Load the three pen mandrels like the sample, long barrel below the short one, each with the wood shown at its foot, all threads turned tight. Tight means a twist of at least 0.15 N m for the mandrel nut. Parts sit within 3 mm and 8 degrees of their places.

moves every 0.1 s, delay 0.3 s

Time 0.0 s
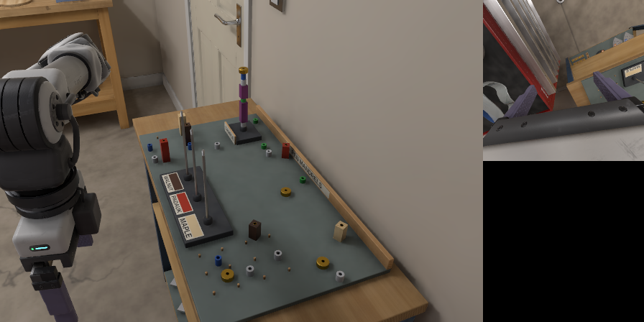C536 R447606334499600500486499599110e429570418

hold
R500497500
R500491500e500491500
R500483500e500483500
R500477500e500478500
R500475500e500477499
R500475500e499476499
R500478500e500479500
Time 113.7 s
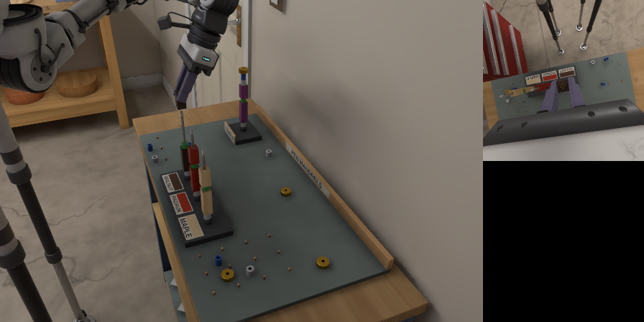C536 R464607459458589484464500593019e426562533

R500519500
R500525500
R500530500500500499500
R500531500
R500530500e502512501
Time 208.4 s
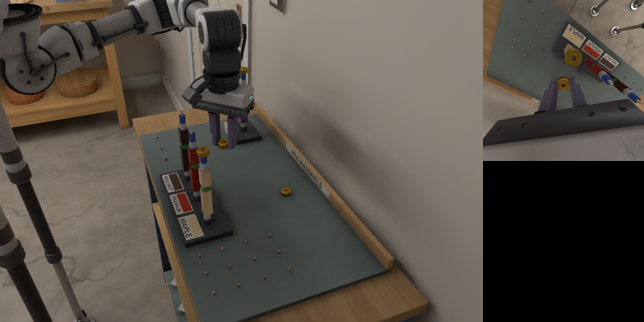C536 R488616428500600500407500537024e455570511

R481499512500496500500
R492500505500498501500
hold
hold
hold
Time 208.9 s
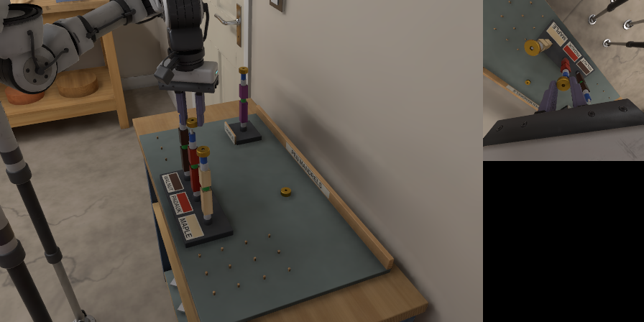C536 R472611439500600500401500516024e442567523

R500499500500477500500
R500499500500454500500
R500500500500446500500e493481499
R500500500500446500500
R500500500500445500500
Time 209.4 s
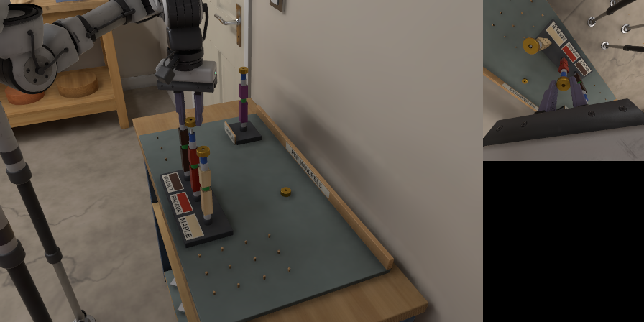C536 R472611439499600500400499503024e442565523

R500499500500444500500e493481497
R500499500500444500500e498494499
R500500500500445500500e499498500
R500501500500445500500e500500500
R500500500500444500500e499498500
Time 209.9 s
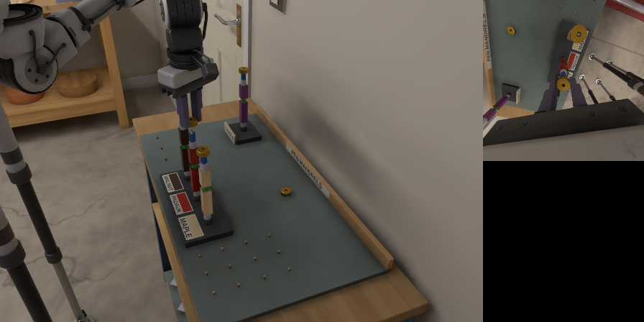C536 R472611439499600500454500411024e438554522

R500499500500444500500e500500500
R500500500500447500500e501503500
R500504500500461500500e504510501
R500508500500477500500e504508500
R500508500500489500500e502504500
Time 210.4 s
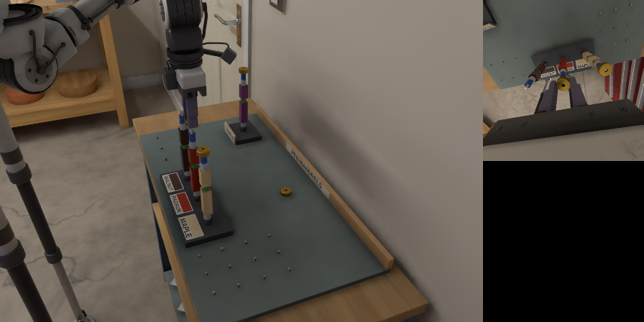C536 R472611439499600500552500415024e438554523

R500507500
R500506500
R500506500500504500500
R501504500500523500500
R501502500500543500500
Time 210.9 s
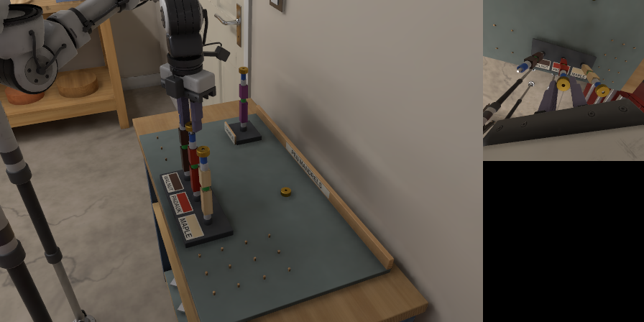C536 R472615439499600500576501435024e439557523

R501502500500553500500e504512501
R501502500500555500500
R501502500500556500500
R501502500500556500500
R501502500500556500500
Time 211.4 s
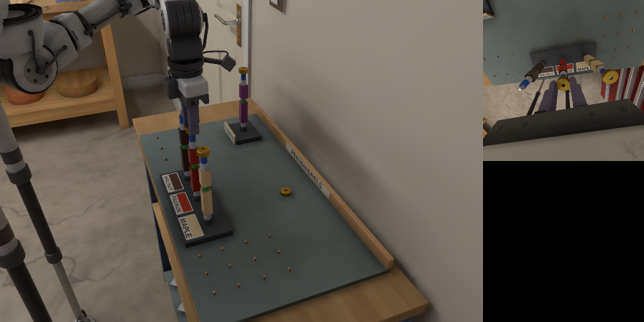C536 R472616439499600500524500403024e441563523

R501502500500556500500e507522499
R501502500500556500500e502507500
R501502500500556500500
R501502500500555500500e501504500
R501502500500555500500e499497500
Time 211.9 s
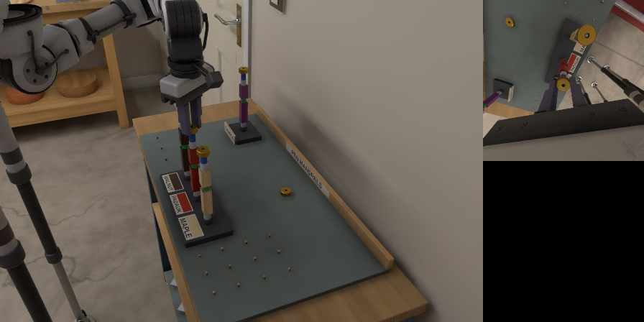C536 R472616439499600500429500429024e443571523

R501502500500556500500
R501502500500556500500e500500500
R501502500500556500500e499496500
R501502500500556500500
R501502500500556500500e502508500
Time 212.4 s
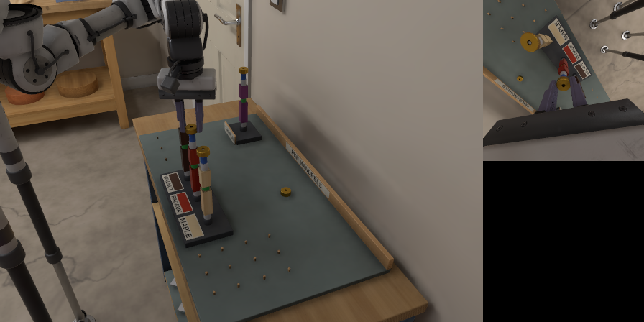C536 R472616439499600500401499513024e443571523

R501502500500556500500e500503501
R501502500500556500500e498495501
R501502500500556500500
R500502500500555500500e499499501
R500502500500555500500e498495501
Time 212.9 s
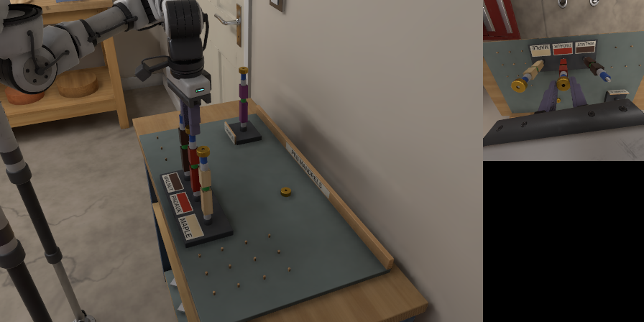C536 R472616439499600500459499591024e444572523

R500502500500556500500
R501502500500553500500
R501502500500533500500
R501502500500513500500
hold
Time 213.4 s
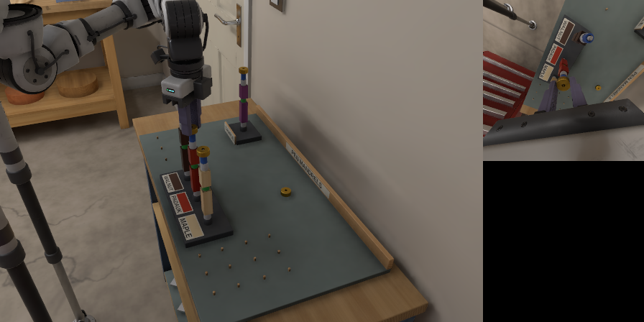C536 R472616439499600500564500577024e444573523

hold
R500502500500500500510
R500502500500500500508
hold
hold
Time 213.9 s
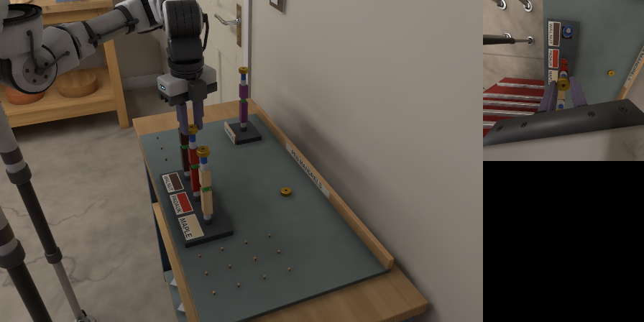C536 R472616439499600500578500563024e444574523

R500500500500496500500
R500500500500477500500
R501500500500456500500
R500500500500446500500
R500500500500444500500
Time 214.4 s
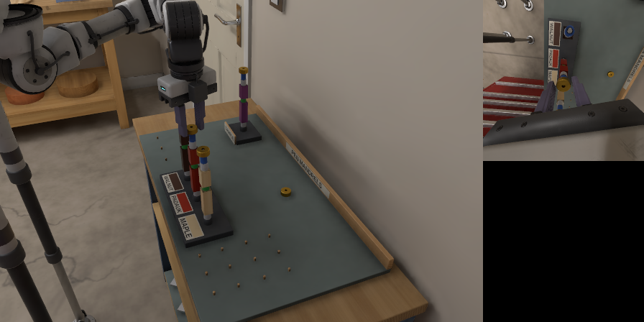C536 R472617439499600500568500573032e444573523

R500499500500444500500
R500499500500444500500
R500500500500444500500
R500500500500444500500e491476499
R500500500500443500500
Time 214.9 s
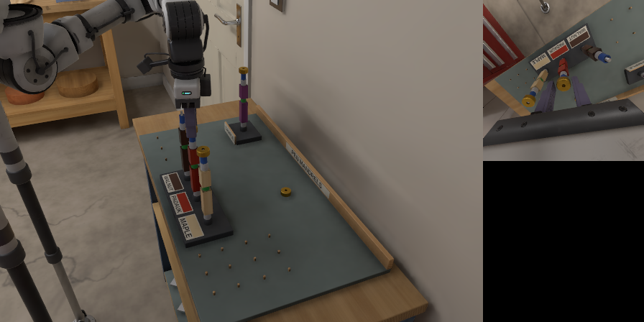C536 R472616439499600500484499599032e442565523

R500500500500443499500e495488499
R500500500500444499500e498497501
R500500500499444500500e500503501
R500500500499444500500e500501500
R500500500500444500500e501503501
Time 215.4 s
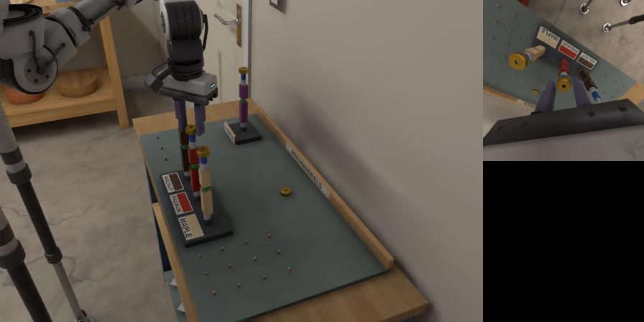C536 R472616439500600501406499535032e438555522

R500500500500444500500e501501500
R500500500500444500500e499496499
R500500500500444500500e500499500
R500500500500443500500e500500500
R500500500500443500500e501503500
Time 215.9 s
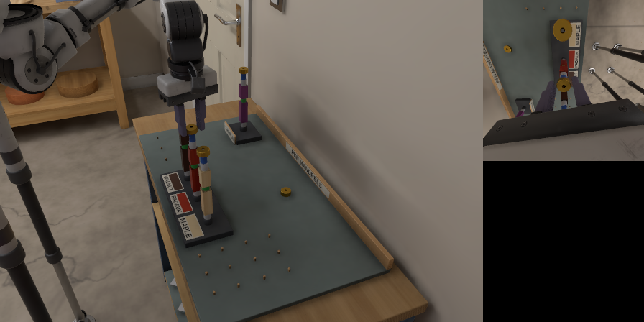C536 R472616439499600500422500437032e439555523

R500500500500444500500e500500500
R500500500500444500500e501503501
R500500500500444500500
R500501500500444500500e500501500
R500500500500444500500e499499500
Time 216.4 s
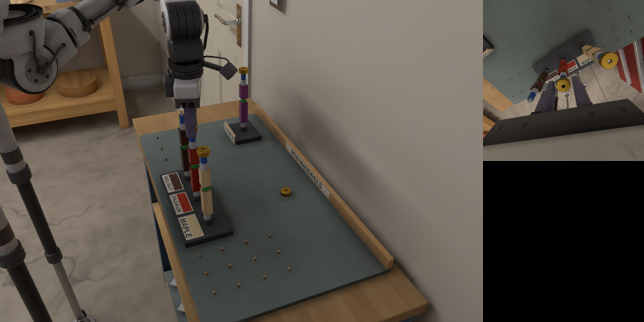C536 R472616439499600500515501401032e438555522

R500500500500444500500e500500500
R500500500500447500500e500499500
R500500500500467500500
R500500500500488500500
hold
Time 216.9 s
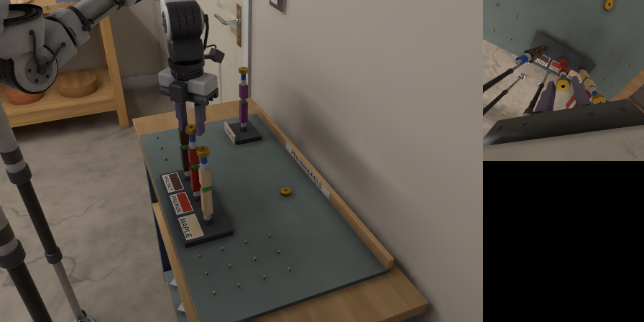C536 R472616439499600500593501463032e438554522

hold
R500500500500500500468
hold
hold
hold
hold
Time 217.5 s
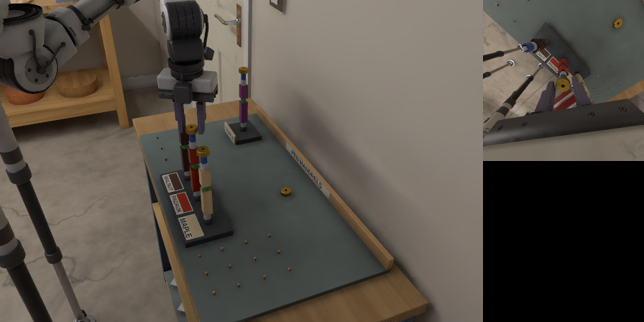C536 R472616439499600500598501482032e438554522

hold
R501500500500504500500
R501500500500523500500e504512502
R501500500500544500500
R501500500500554500500
R501500500500556499500
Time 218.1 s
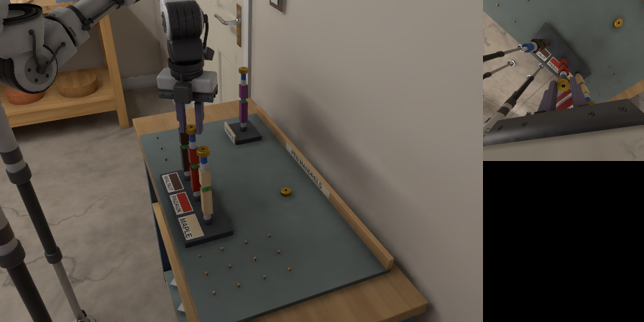C536 R472616439499600500598501480025e438554522

R501500500500557499500e507523502
R501500500500557500500
R501500500500557500500
R501500500499556500500
R501500500499556500500e501506500
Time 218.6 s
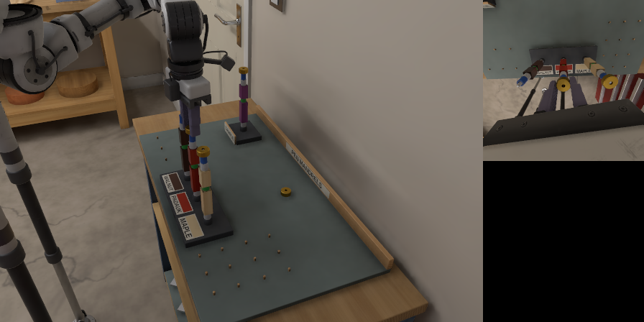C536 R472617439499600500542501409025e441565523

R501500500500557499500
R501500500499557499500
R501500500499556500500e499499500
R501500500500556500500
R501500500500556500500e501501499
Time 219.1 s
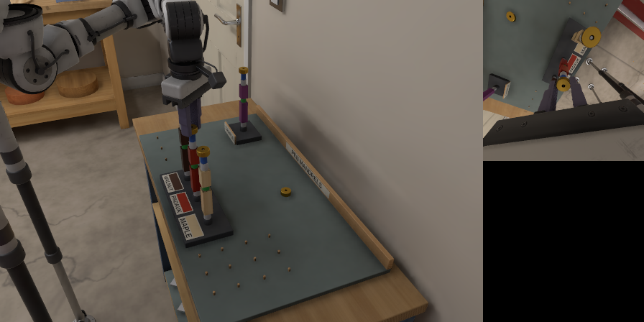C536 R472617439499600501443500418025e443571523

R501500500500556500500e499496500
R501500499500556500500
R501500499500557500500e500498500
R501500500499557500500e497495502
R500500500499556500500
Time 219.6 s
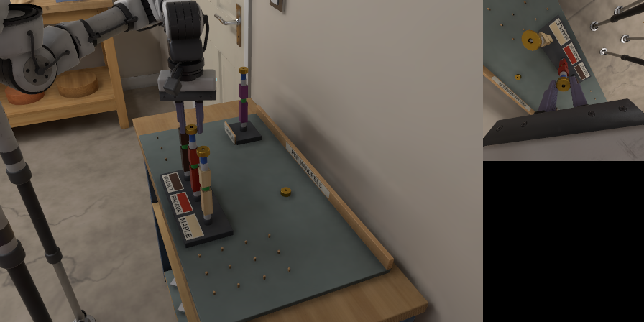C536 R472617439499600500402499518025e444572523

R500500500500556500500e500499500
R500501500500556499500e499497500
R500501500500556499500e500501500
R500501500500557500500e499498501
R500501500500557500500
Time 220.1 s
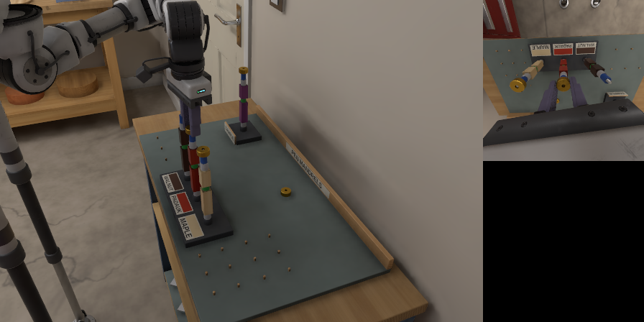C536 R472617439498600500457499590025e444572523

R500501500500556500500
R500501500500552500500
R500501500500533500500
R500501500500512500500
R500501500500502500500
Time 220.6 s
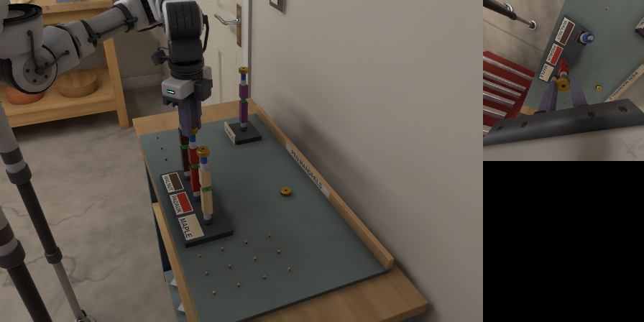C536 R472617439499600500556500583025e444573523

hold
R500501500500500500510
R500501500500500500507
hold
hold
hold
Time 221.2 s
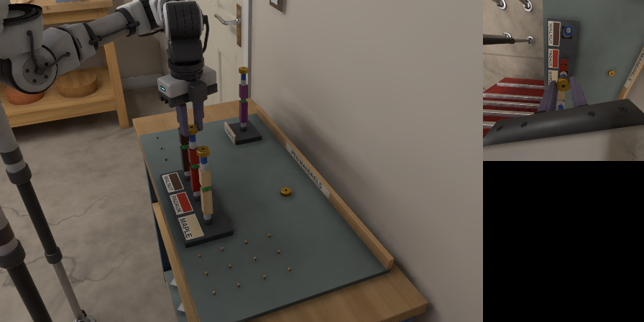C536 R472617439499600500578501562025e445576523

hold
R500499500500496500500
R500499500500477500500
R500500500500456500500
R500500500500445500500
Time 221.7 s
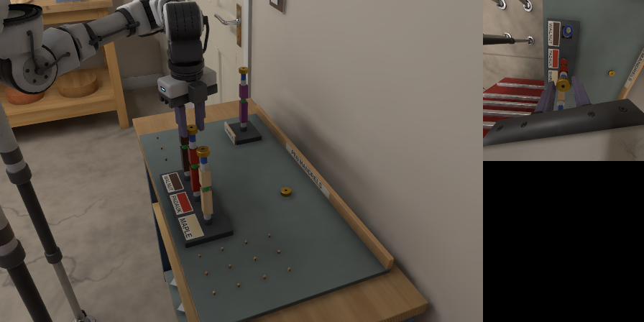C536 R472617439499600500577501564032e445576523

R500500500500444500500
R500500500500444500500
R500500500500444500500e493478500
R500500500500444500500
R500500500500444500500
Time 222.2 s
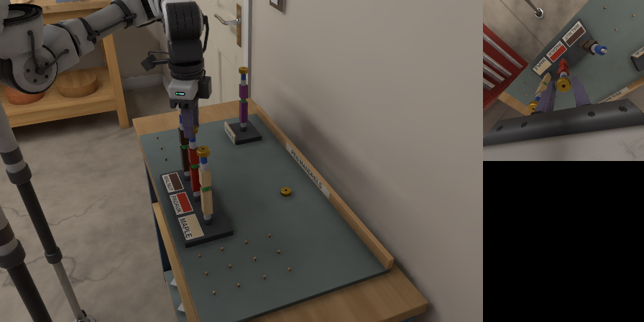C536 R472617439499600500504500600032e443569524

R501500500499444500500
R500500500499443500500
R500499500500443500500e497492499
R500499500500444500500
R500500500500444500500e500499500
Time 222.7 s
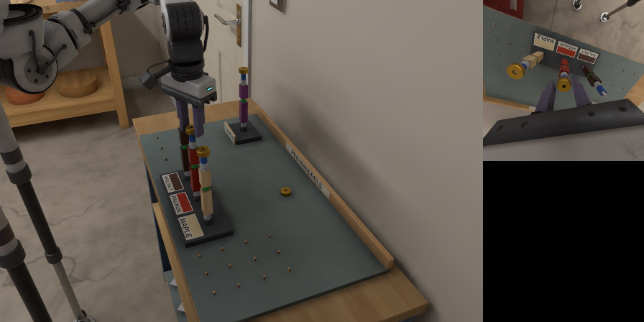C536 R472617439499600500411499545032e438556523

R500500500500444500500e501501500
R500501500500444500500e501504501
R500501500500444500500e500501500
R500500500500444500500e498496500
R500499500500444500500e500499500
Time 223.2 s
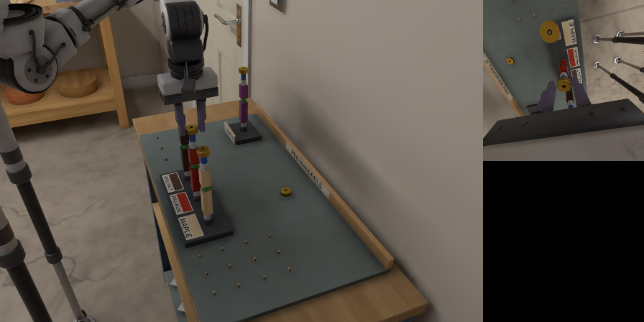C536 R472617439499600500411499454032e438555523

R500500500500443500500e500500500
R500500500500443500500e501503501
R500500500500444500500e500500500
R500500500500444500500e501502500
R500500500500444500500e499496499
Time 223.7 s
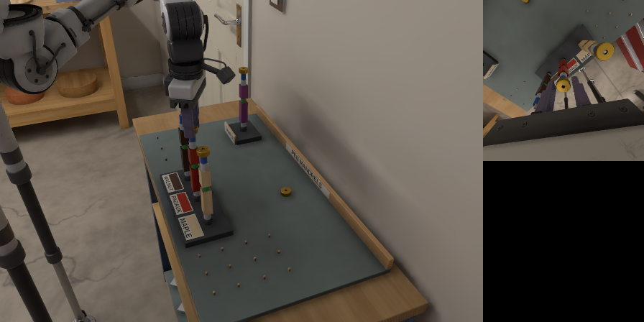C536 R473617439499600500495500400032e438555522

R500500500500444500500e500501501
R500500500500444500500e499497499
R500500500500448500500
R500500500500467500500
R500500500500487500500
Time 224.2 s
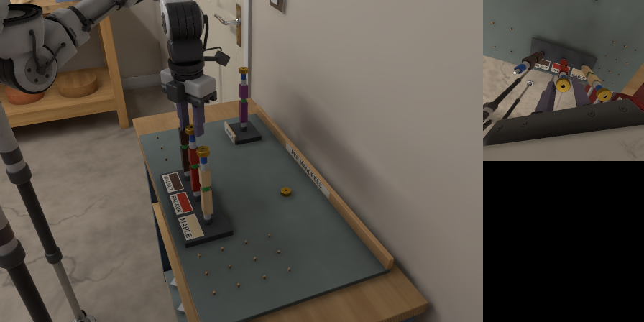C536 R472617439499600500589501454032e438555522

R500500500
hold
R500500500500501500468
hold
hold
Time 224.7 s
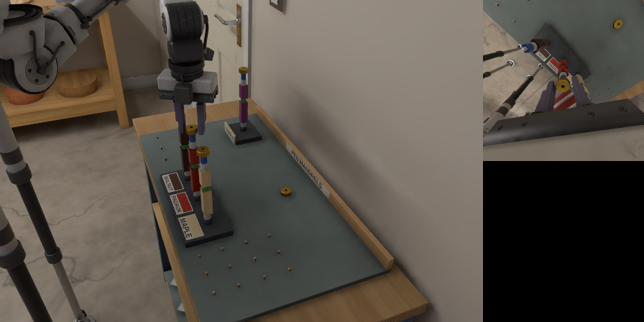C536 R473617439499600500598501483032e437551522

hold
hold
hold
R501500499500504500500
R501500499500523500500e505512503
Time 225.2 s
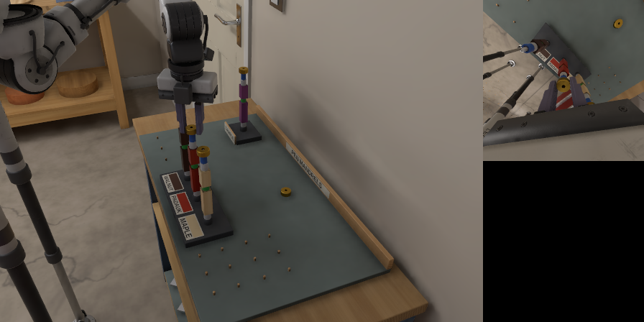C536 R472617439499600500598501482025e437551522

R501500499500544500500
R501500500500554500500
R500500500499556500500
R500500500500557500500e507525504
R500500500500557500500
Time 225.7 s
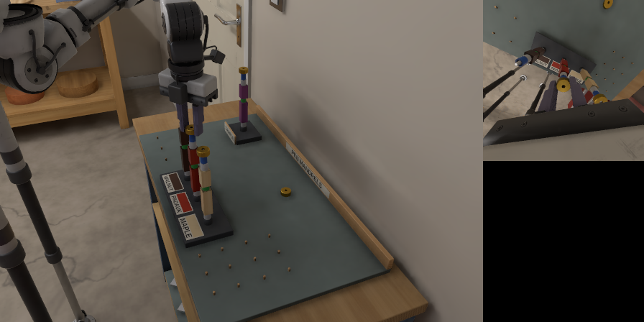C536 R472617439499600501576501435025e439557523

R500500499500556500500
R500500500500556500500
R500500500499556500500
R500500500500557500500e502510501
R500500500500557500500e500502501
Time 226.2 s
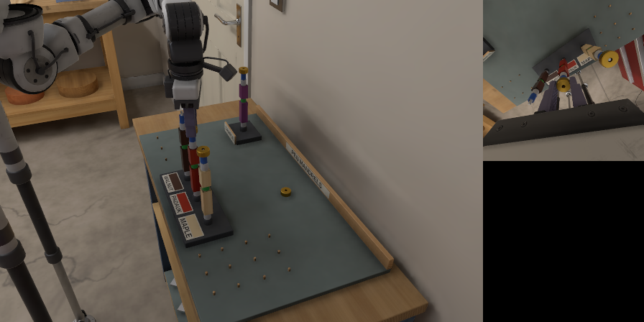C536 R472617439499600501492501400025e442566523

R500500500500556500500
R500500500500556500500e501502499
R500500500500556500500e500498499
R500500500500556500500
R501500500500556500500e499497500
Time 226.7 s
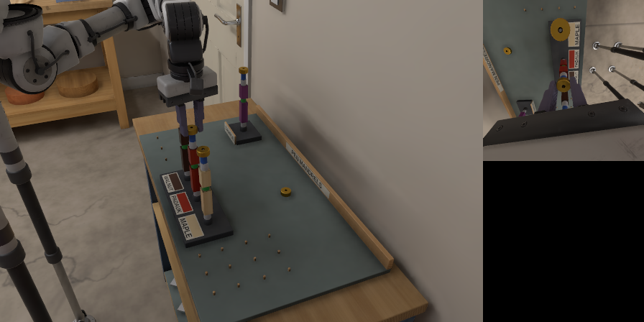C536 R472617439499600500410499457025e444572524

R501500500500557500500e499496500
R501500500500557500500e500501501
R501500500500556500500e499497501
R501500500500556500500
R501500500500556500500e502507500
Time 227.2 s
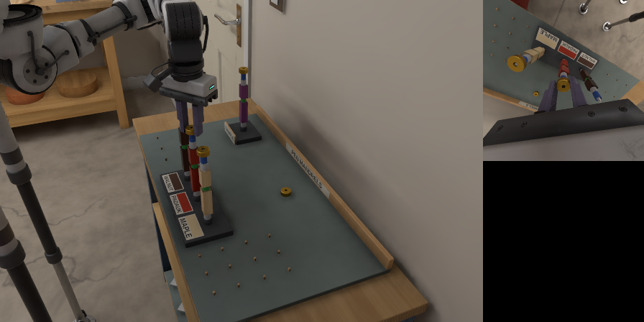C536 R472617439499600500424499565025e443572524

R501500500500556500500e500497499
R501500500500556500500
R501500500500556499500e499497500
R501500500500557500500e499495500
R501500500500553500500
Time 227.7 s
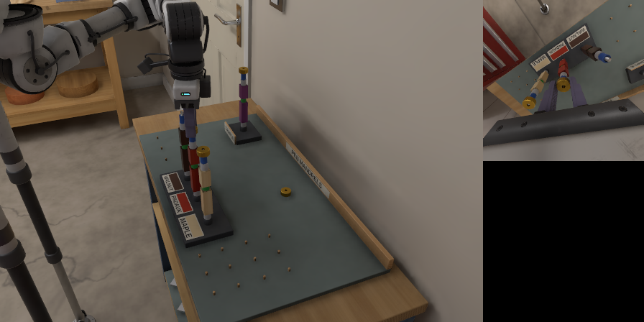C536 R472617439499600500518500598025e444572523

R501500500500533500500
R501500500499512500500
hold
hold
R501500500500499500510
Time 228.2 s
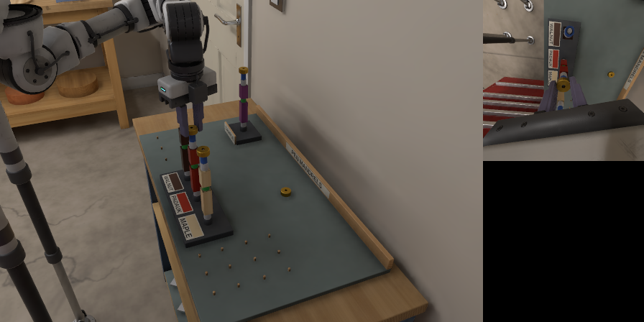C536 R472617439499600500578501562025e444573523

R501500500500499500507
hold
hold
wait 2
R499500500500496500500
R500500500500477500500
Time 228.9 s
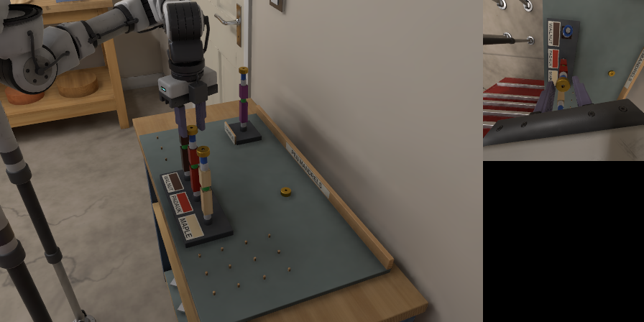C536 R473617439499600500578501563032e444573523

R500500500500456500500
R500500500500446500500
R500500500500444500500
R500500500500444500500
R500500500500444500500
